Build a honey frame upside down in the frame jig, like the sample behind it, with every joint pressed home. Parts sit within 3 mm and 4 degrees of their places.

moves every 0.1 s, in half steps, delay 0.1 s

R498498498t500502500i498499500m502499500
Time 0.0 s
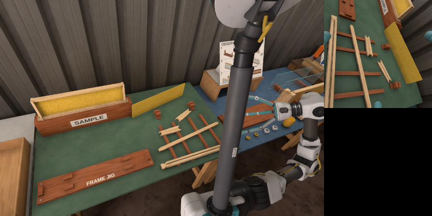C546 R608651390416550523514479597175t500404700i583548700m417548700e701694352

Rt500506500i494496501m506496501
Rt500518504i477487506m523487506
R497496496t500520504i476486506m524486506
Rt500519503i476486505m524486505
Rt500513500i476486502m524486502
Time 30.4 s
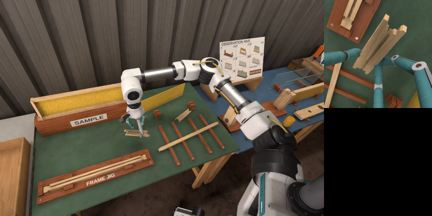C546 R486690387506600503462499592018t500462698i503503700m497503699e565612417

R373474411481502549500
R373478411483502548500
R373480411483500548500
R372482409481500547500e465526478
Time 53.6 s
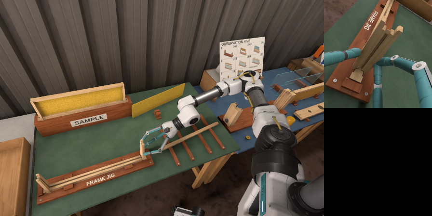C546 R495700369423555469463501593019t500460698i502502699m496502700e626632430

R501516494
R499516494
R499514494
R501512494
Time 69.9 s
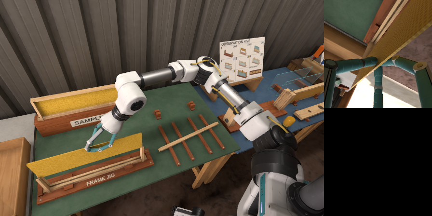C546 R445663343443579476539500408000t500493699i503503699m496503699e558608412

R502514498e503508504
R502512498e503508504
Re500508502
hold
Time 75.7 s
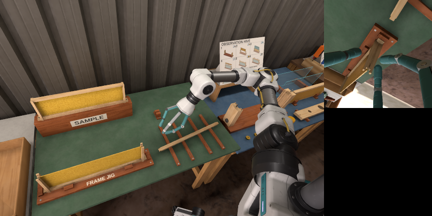C546 R524677381451583475545500411028t500460699i509505699m491505700e641624427

R630536562503494495500
R630540560501494496500e637538418
R628548559501496496500e626540412
R623556557501496494500e611538409
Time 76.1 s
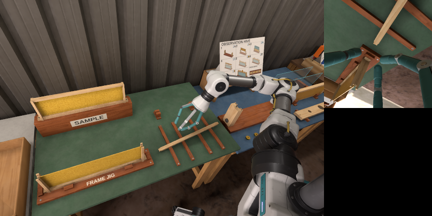C546 R545684391454585474548500412028t500460699i509505699m491505700e664629416

R617568555e599528411
R608580550503496495500e582522419
R589592540e564518432
R567598530
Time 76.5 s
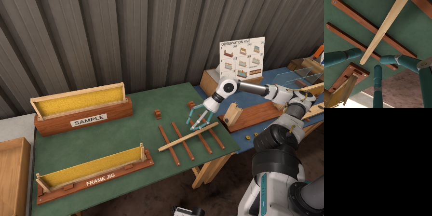C546 R563695400456586474549499413028t500460699i509505699m491505700e681635402

R540588517
R522570508
R509542502
hold
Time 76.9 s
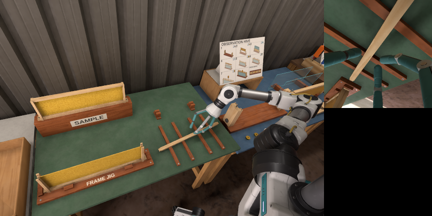C546 R570709404456586474550499413028t500460699i509505699m491505700e686636396

R500506498
R500502498500500498500
hold
hold
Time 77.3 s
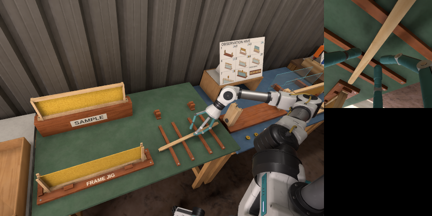C546 R571711404457587474550499413028t500460699i509505699m491505700e686636396

R497510496
R495524495e493510505
R493534493
R493538493
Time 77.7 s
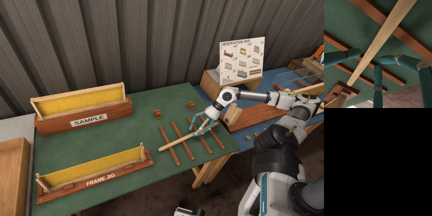C546 R570713403457587474550499413028t500460699i509505699m491505700e686636397

R493536493
R495532493
R495522495
hold
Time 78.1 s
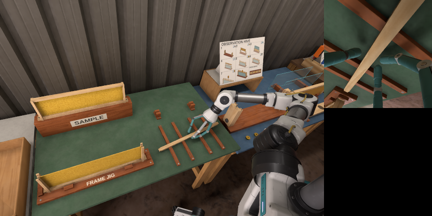C546 R569719403457587474550499413028t500460699i509505699m491505700e684636399

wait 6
R500498498
hold
hold
Rt500505500i496498500m505497500
hold
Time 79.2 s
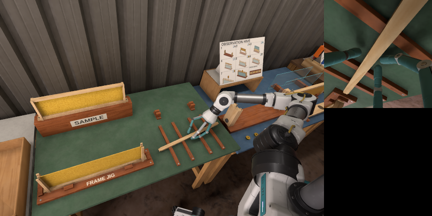C546 R569720403457587474550499413026t500461699i508505699m492505700e684636399

Rt500505500i496497500m505497500
Rt500505500i496497500m504498500
Rt500505500
R500498498t500505500m503499499
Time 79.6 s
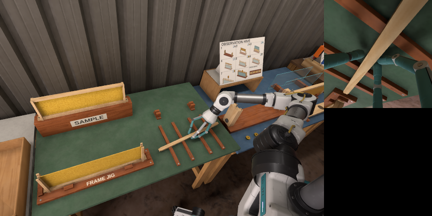C546 R569720403457587474550499413015t500469699i506502700m495502700e684636399

Rt500505500
Rt500505500
Rt500506499i490495496m510495496
Rt500521493i471485484m529484484
Rt500535486i456475470m544475470
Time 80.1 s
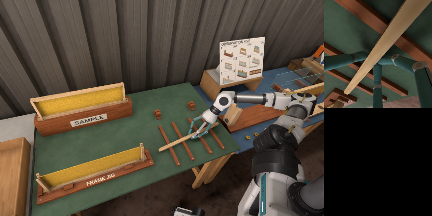C546 R569720403457587474550499413012t500473700i505502700m495502700e683636399

Rt500539484i451473465m549473465
Rm549472465
hold
R500494498
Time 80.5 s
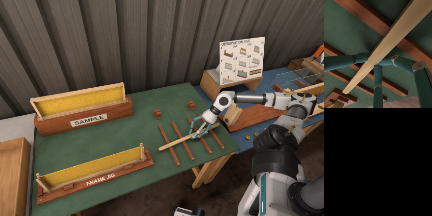C546 R569720403457587474550499413008t500477697i503502699m497502700e683636399

R500478498
R499456496e507500493
R495426495e507502493
R490398492e507498495
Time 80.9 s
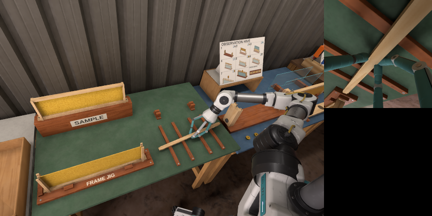C546 R568718403457587474550499413008t500477697i503502699m497502700e684636399

R477374486500502500500e495496507
R461356477e480492524
R441352467500502500500e456488547
R422356456e432482568
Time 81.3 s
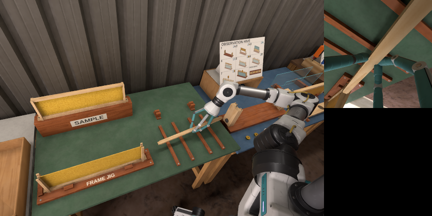C546 R565700402457587475549499413008t500477697i503502699m497502700e683635400

R404370447498502498500e408476583
R388384440498504500500
R377400432
R368412428500504500500
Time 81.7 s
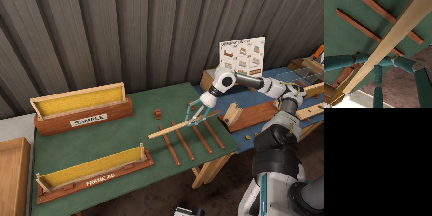C546 R551679394457587475548498412008t500477697i503502699m497502700e670632412

R361426425
R356438422500504500500
R354450420
R351460417498504502500
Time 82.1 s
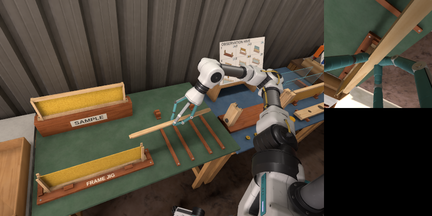C546 R530666384457587476546498411008t500477697i503502699m497502700e643624426

R349470417
R349478417498504502500
R349486417
R349494417500504502500
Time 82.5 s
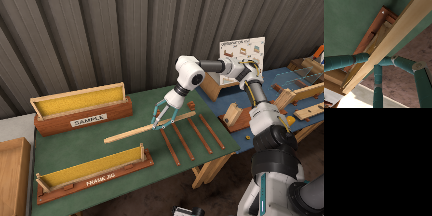C546 R505661371457587476545497411008t500477697i503502699m497502700e612616430

R347502418500504502500
R347510418500504502500
R349518417500504502500e355464445
R352526419500504502500e359470434
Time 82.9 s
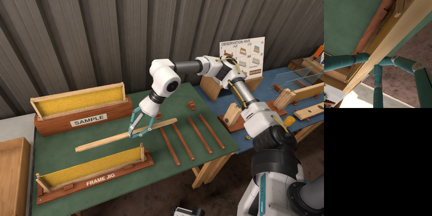C546 R481661359457587476543497410008t500477697i503502699m497502700e584613425

R356538422500504502500e368486430
R363552427e376512428
R386566439e400524438
R414574454
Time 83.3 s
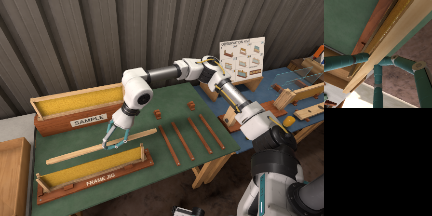C546 R457667346457587477542497409008t500477697i503502699m497502700e561609414

R450570471
R475560485
R491540494
hold
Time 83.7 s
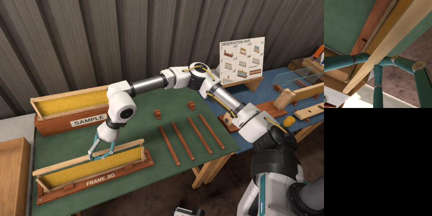C546 R446679341456587477541497409008t500477697i503502699m497502700e551614408

hold
R504500497
hold
hold
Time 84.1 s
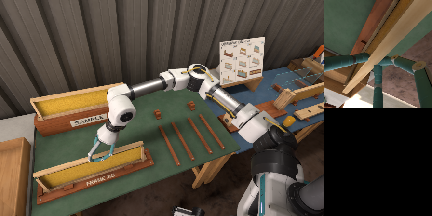C546 R446681341456587477541497409008t500477697i503502699m497502700e551615408

hold
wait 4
R502504498498500500500
R502510498496500501500
R502512498
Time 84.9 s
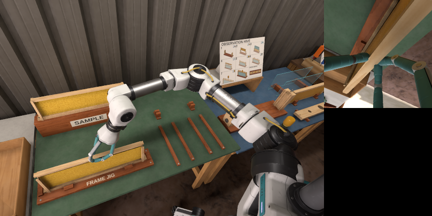C546 R446682341456587477541497409008t500477697i503502699m497502700e551615408

R502512498
R502510498498500500500
R502512498
R502512498
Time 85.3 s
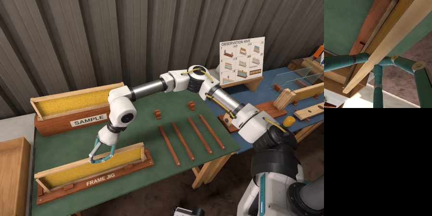C546 R446684341455586475541495409008t500477697i503502699m497502700e552617408

R502510498
hold
hold
hold
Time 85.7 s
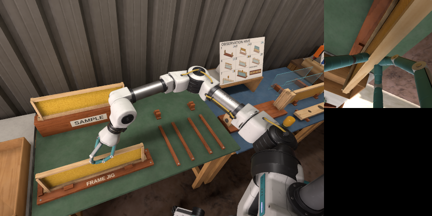C546 R446686341455586475541495409008t500477697i503502699m497502700e552618409

hold
R501506496
R501512496
R502516498
R502518498
R502524498
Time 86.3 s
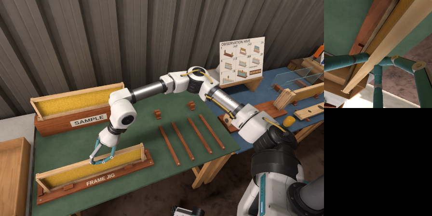C546 R446687341455586475541495409008t500477697i503502699m497502700e552619409

R502528498
hold
hold
R500518498
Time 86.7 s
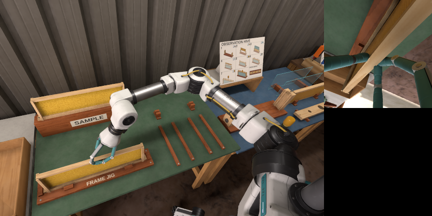C546 R446688341454585475541495409007t500477697i503502699m497502700e552620409

R500514498
R502508498
R501504496
R501502496
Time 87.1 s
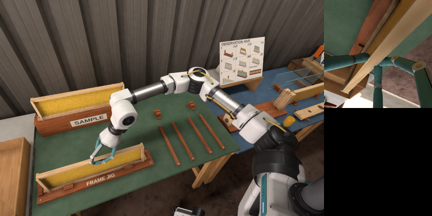C546 R446687341454585475541495409007t500477697i503502699m497502700e552620409

hold
hold
Rt500504498i480488489m522487488
Rt500483501i507503501m494504500
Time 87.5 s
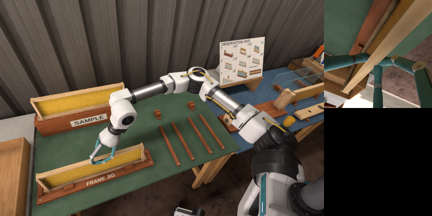C546 R446687341455586475541495409007t500477697i503502699m497502700e552619409

Rt500483501m494504500
Rt500482500
R502498498t500495500
Rt500503501
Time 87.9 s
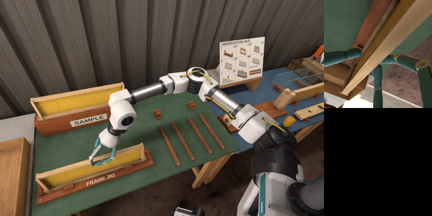C546 R446688341455586475541495409028t500458698i509504700m492505700e551620408

hold
hold
Rt500500501
hold
hold
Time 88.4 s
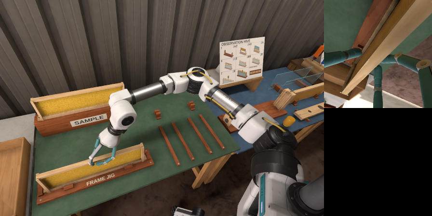C546 R446688341455586475541495409028t500460700i510505700m491505700e552620409

R503496495t500509500i517511500m483510500
R504490491t500504500i522513500m478513500
R507474493t500496500i523514500m477513500
R511456494
R518432488
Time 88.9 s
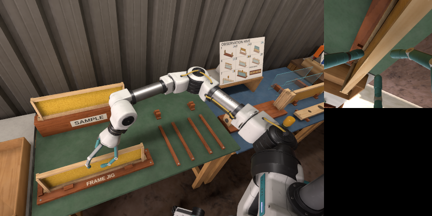C546 R446687340455586475541495409058t500463700i530517700m470517700e552619409

R528416478
R534408467
R537410460
R534424465e508458498
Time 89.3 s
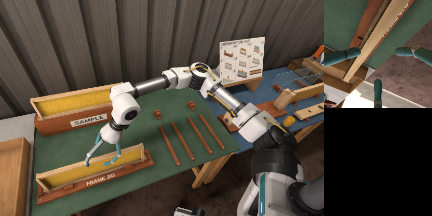C546 R450675338455586475541495409070t500459700i536521700m465520700e553613409

R527442472e506464497
R517464482
R508478488
hold
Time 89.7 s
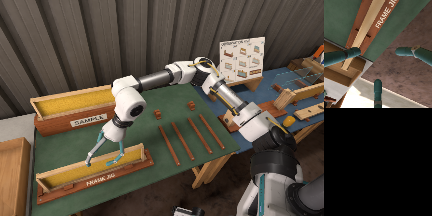C546 R454665333455586475541495409070t500459700i536521700m465520700e554607409

hold
hold
R502498498
hold
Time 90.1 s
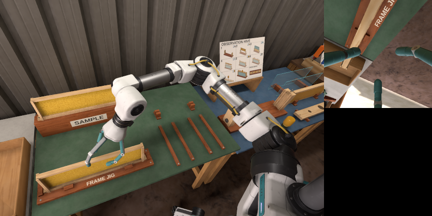C546 R454664333455586475541495409070t500459700i536521700m465520700e554606408

hold
hold
hold
hold
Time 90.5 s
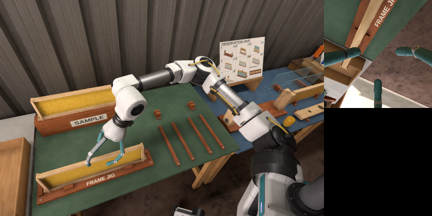C546 R455664333455586475541495409070t500459700i536521700m465520700e554606408

hold
hold
hold
hold
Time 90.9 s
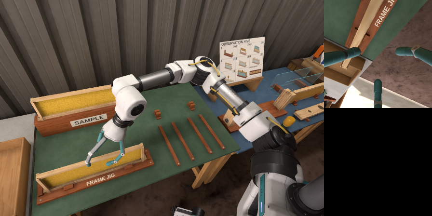C546 R455664333455586475541495409070t500459700i536521700m465520700e554606408

done
